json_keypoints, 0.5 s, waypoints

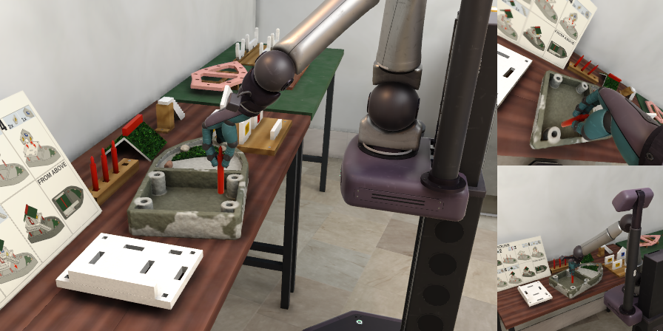R 395 241 160, 0 0 -100, 97 -24 0, 6, tips 16 36 125, 23 56 125, 6 57 125, -10 43 56, -22 42 51. Camera 50 1208 635, 25 -87 -43, -96 -29 1
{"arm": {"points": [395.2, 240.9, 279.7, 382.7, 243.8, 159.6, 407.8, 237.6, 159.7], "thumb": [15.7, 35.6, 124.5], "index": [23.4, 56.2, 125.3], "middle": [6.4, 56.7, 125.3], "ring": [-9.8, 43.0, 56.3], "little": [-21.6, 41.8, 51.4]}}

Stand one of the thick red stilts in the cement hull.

{"arm": {"points": [373.5, 251.8, 270.4, 363.3, 253.9, 150.5, 382.8, 249.1, 150.4], "thumb": [16.5, 46.6, 121.3], "index": [22.4, 51.2, 123.6], "middle": [5.6, 50.3, 122.6], "ring": [-9.9, 43.3, 56.2], "little": [-20.7, 41.0, 52.2]}}
